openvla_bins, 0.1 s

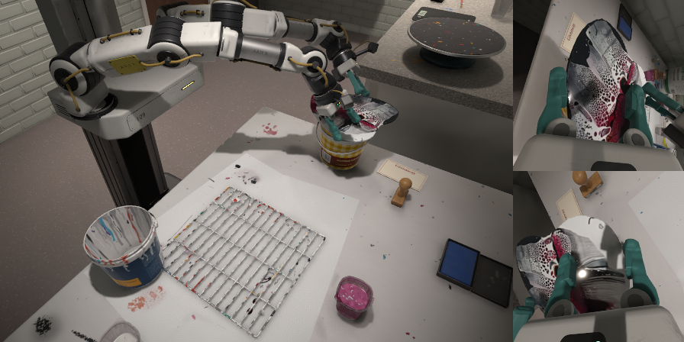R 228 -112 892, 54 72 44, -70 67 -25, 58. L 300 -226 997, 44 89 -14, -47 10 -88, 72. Camera 724, 0 -72 -70

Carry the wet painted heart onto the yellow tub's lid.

128 131 131 128 128 128 195 128 131 131 127 127 128 255
